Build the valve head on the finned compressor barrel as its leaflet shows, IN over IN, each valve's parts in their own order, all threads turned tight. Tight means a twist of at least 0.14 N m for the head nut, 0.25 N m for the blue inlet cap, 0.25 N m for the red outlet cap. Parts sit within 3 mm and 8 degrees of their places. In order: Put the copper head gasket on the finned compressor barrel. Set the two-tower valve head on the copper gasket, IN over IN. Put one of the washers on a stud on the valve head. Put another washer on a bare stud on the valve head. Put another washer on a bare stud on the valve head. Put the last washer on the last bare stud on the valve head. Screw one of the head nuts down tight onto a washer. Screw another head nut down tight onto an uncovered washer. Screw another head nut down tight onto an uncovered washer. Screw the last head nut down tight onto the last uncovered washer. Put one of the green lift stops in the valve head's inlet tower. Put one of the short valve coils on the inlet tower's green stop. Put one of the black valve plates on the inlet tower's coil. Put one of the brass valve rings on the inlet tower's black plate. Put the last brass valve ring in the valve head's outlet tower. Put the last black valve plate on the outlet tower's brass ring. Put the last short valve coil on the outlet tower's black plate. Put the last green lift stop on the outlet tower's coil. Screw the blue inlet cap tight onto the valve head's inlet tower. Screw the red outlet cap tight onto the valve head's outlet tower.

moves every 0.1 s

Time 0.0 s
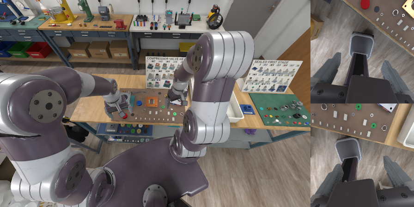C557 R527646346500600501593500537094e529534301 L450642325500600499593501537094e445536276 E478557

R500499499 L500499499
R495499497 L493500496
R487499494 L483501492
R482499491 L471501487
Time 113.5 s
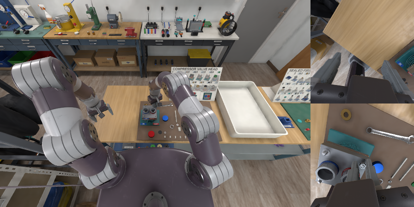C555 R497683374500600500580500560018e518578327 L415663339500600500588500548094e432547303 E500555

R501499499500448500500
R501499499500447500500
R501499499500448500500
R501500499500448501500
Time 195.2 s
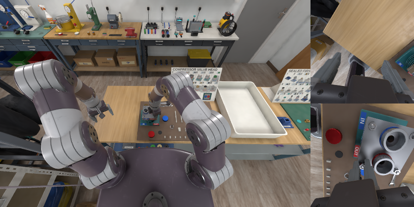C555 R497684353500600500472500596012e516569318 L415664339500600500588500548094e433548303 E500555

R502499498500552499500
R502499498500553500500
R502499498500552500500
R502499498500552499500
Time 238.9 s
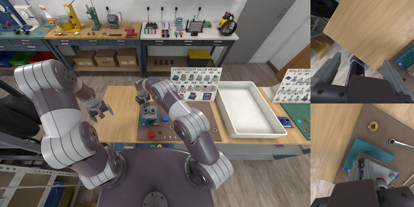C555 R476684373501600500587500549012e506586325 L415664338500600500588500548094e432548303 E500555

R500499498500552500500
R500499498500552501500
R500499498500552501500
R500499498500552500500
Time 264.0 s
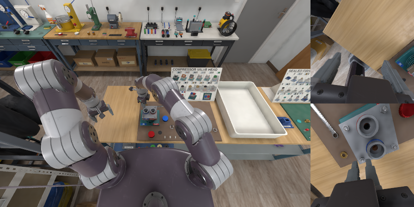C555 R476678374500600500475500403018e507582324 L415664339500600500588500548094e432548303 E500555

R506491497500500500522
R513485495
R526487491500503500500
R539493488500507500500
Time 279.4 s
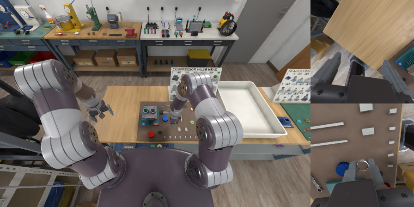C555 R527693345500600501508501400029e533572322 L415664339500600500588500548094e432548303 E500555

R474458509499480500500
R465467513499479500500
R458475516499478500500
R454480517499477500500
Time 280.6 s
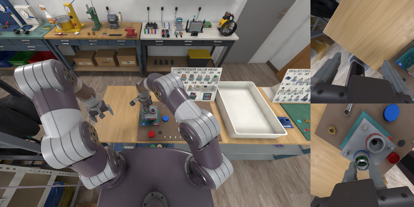C555 R480676363501600500573499431029e509573319 L415664339500600500588500548094e433548303 E500555

hold
hold
hold
R500504499
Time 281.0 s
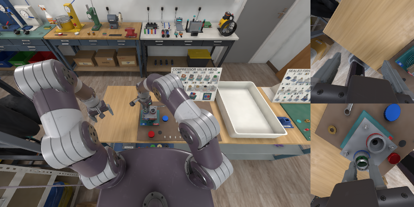C555 R479676363500600500573500432029e509573319 L415664339500600500588500548094e432548303 E500555

R500507500499500500500
R500506500
R501504499
R502503498
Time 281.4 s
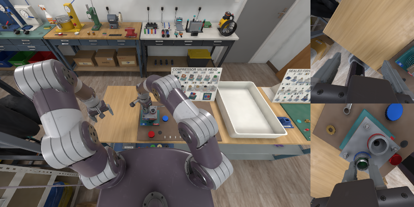C555 R479679363500600499573499432029e508576320 L415664339500600500588500548094e432548303 E500555

R501502499
R501501499
hold
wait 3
R502499498
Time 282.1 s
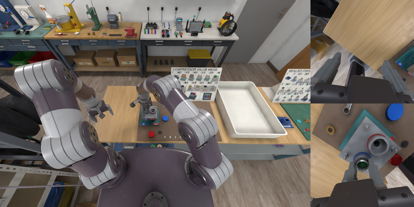C555 R479680363500600500573500432029e508576320 L415664339500600500588500548094e432548303 E500555

hold
hold
hold
R501499499500500501510
R501499499500500501507
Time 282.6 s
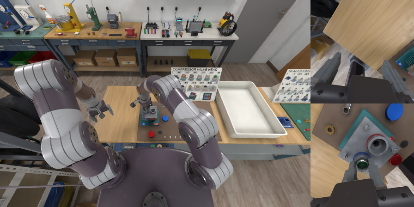C555 R479680363500600499573500432039e508576320 L415664339500600500588500548094e432548303 E500555

hold
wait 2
R501498499
R501495499
R501492499
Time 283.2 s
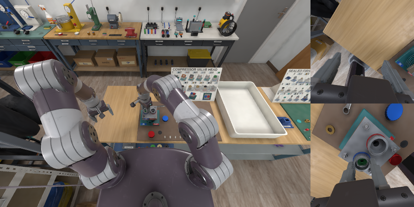C555 R479679363500600499573500432036e509575320 L415664339500600500588500548094e432548303 E500555

R501493499
hold
hold
hold
hold
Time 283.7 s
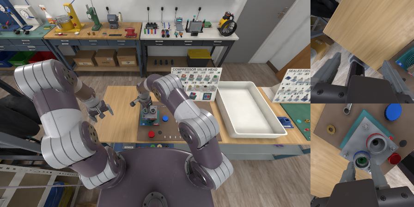C555 R479678363500600499573500432036e509574320 L415664339500600500588500548094e432548303 E500555

R510492497 L511502498500500500460
R520486494500502500500 L524505497500500500460
R533486491500506500500 L537508496500500500460
R544490488500510499500 L546510496
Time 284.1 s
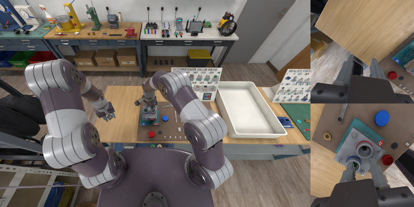C555 R490673361499600500569500427036e514568318 L427668338500600500587501548039e437549304 E500555

R549492488500513499500 L551512496
R550493487500514500500 L552512496
R551494487500516500500 L552513496501502499500
R550494487499517499500 L552512496501505499500
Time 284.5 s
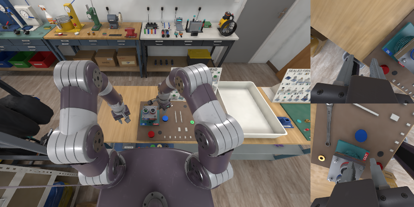C555 R512670356499600500550501414036e526560314 L449673336499600500589501546039e448551308 E500555

R549494487499518499500 L553513495500513499500
R550494487500518499500 L554513495500521498500
R550494487500518499500 L554513495500526498500
R549494487499517499500 L552513495500528499500
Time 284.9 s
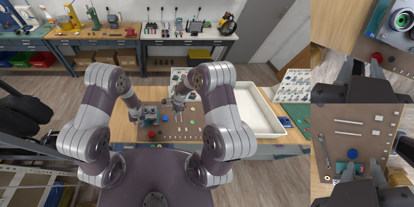C555 R533668351499600500525501403036e538554311 L472679335499600500599501516039e463555311 E500555

R550494487499517499500 L553513495500530499500
R550494487500516499500 L553513495500532499500
R550494486500514499500 L552516495500532498500
R548495487499512499500 L549520495500530498500
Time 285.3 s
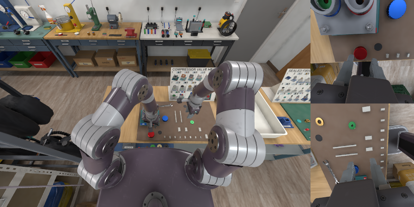C555 R555665345498600500503500400036e549551306 L494687333499600500595501469039e479562311 E500555

R540495490499508499500 L542528497500527499500
R529496492 L532535498500523499500
R515498495500501498500 L519534498500515498500
L508528499501508498500
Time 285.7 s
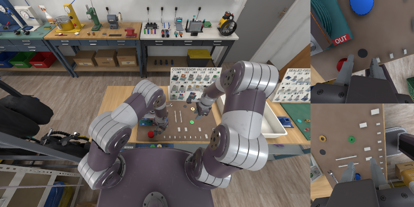C555 R566665343499600500498500400036e555550304 L505699332499600499583500445039e490576314 E500555

L502516499
hold
hold
R500499499 L499499499500500500500
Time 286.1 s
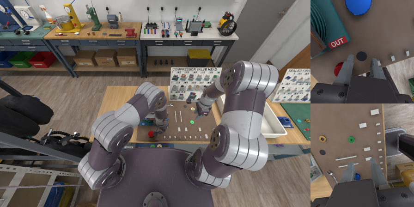C555 R566664343500600500498500400036e556550304 L506703332500600500582500442039e492579315 E500555

hold
hold
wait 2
R498499499
R497498499 L498500499
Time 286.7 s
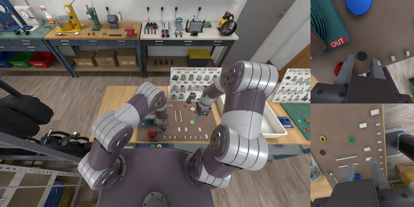C555 R566664343500600500498500400036e556550304 L506703332500600500582500442039e492579315 E500555

R497498499
hold
hold
L499500499
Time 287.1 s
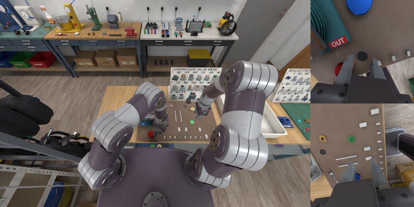C555 R565664343500600500498500400036e555550304 L505704332500600500582500442039e492579315 E500555

L497508496
L496516494
L497516496
L499512498500501499500
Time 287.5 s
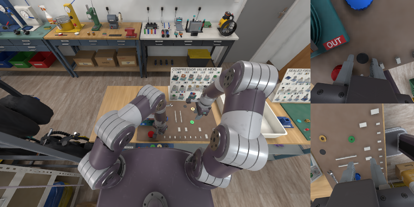C555 R565664343500600500498500400036e555550304 L505710331500600500582500442039e493584316 E500555

L499509499
L499506499
L499502499
L499500499
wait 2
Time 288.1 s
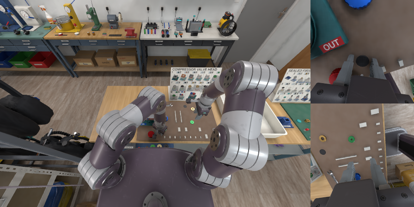C555 R565664343500600500498500400036e555550304 L504712331500600500581499442039e493587317 E500555

L499500499
hold
L499500499
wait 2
L499500499500500500487
hold
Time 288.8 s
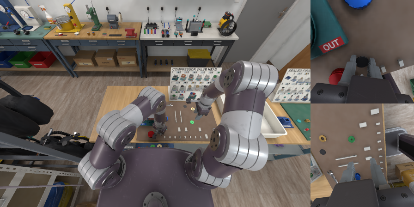C555 R565664343500600500498500400036e555550304 L504713331500600500581500442029e493587317 E500555

hold
hold
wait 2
L499488499500499500500
L499475499500498500500
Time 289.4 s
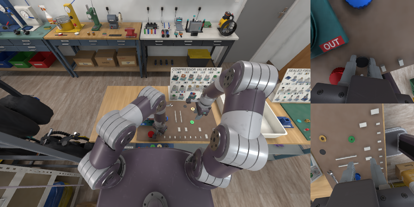C555 R565664343500600500498500400036e555550304 L504711330500600499582500442029e493585316 E500555

L498463501501495500500
L495456504500493500500
L489454511500491500500
R499499499500500500500 L483457518500489500500
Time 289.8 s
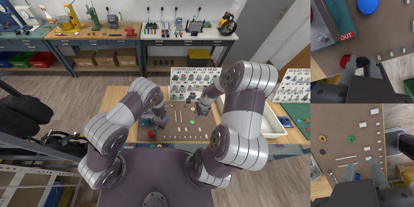C555 R565664343500600500498500400036e555550304 L502693333500600501587500451029e487570313 E500555

L477464525499488500500
L473469531499488500500
L470476534500488501500
L468479535500488501500
